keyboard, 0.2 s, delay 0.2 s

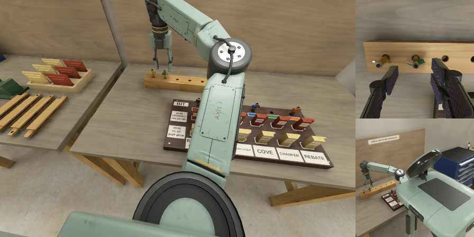R -70 349 608, 0 100 0, 99 0 -14, 53. Base. Head 9 52. Camera 472, 0 78 62, 100 0 0

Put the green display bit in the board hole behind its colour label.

> d1 f12 w3 e1
